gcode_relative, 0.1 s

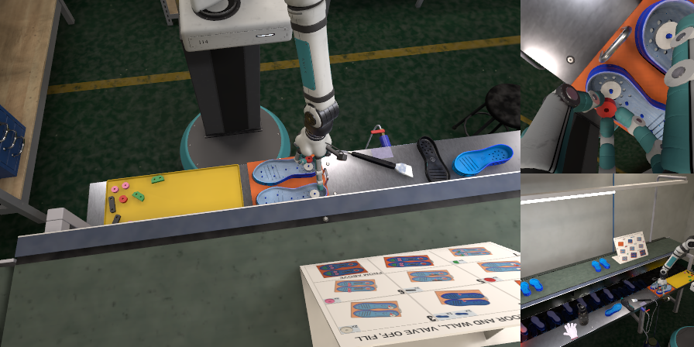R 468 231 67, 0 0 -100, -21 -98 0, 21, tips 0 -19 146, 105 -34 137, 11 15 146, -11 15 146, -98 -32 140. Base. Camera 962 5 1035, -43 6 -90, 14 99 0

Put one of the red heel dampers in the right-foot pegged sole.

G91 G1 X2.2 Y0.4 Z-2.5 A0.0 B0.0 C0.0 S6.2
